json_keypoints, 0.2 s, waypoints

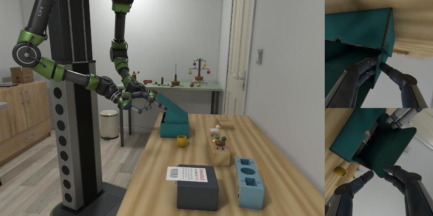R 377 -8 167, 81 57 -13, -28 57 77, 22, tips 0 -20 145, 12 19 146, -12 19 146. L 401 189 109, 92 -4 -39, -2 99 -14, 0, tips 0 9 144, 12 -7 146, -12 -8 146. Base. Camera 923 -987 423, -42 87 -24, 90 44 1
{"right": {"points": [280.2, -77.0, 182.6, 383.2, -20.1, 151.0, 371.5, 3.7, 183.4], "thumb": [0.0, -20.1, 145.0], "index": [11.5, 18.8, 146.4], "middle": [-11.5, 18.8, 146.0]}, "left": {"points": [289.9, 193.7, 155.6, 400.4, 199.1, 108.0, 400.7, 179.3, 110.8], "thumb": [0.0, 9.0, 144.3], "index": [11.5, -6.7, 146.4], "middle": [-11.5, -7.8, 145.7]}, "base": [0.0, 0.0, 0.000]}

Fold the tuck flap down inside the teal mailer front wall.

{"right": {"points": [268.1, -49.0, 197.4, 374.8, 2.4, 168.9, 370.4, 16.2, 208.2], "thumb": [0.0, -20.5, 144.9], "index": [11.5, 19.5, 146.5], "middle": [-11.5, 18.6, 146.0]}, "left": {"points": [290.1, 193.7, 155.3, 400.5, 198.9, 107.6, 400.8, 179.1, 110.3], "thumb": [0.0, 3.1, 141.8], "index": [11.5, 1.2, 142.6], "middle": [-11.5, -3.2, 143.8]}, "base": [0.0, -0.1, 0.000]}
